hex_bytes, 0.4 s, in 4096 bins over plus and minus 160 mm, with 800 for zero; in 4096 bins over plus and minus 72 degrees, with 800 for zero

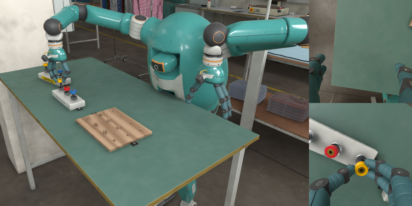R -426 443 1169, 0 100 0, -93 0 37, 15, tips 0 -17 144, 12 16 145, -12 15 147. L 182 392 801, 0 100 0, -74 0 67, 126, tips 0 75 145, 12 -74 147, -12 -74 147. Camera 531, 1 43 90, 100 -2 0

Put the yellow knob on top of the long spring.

81A812801802810D17FCC80078083680085B81B800871823800800800800800800000800800800800800800800800800
